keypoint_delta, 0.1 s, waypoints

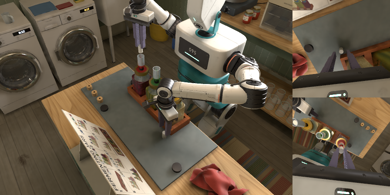R -49 600 923, 0 100 0, -83 0 55, 19. L 55 863 629, 0 100 0, -45 0 89, 45. Base. Camera 1824, -2 72 69, 100 3 0

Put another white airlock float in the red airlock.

R500522500483500510514500489 L500499500 B500500500
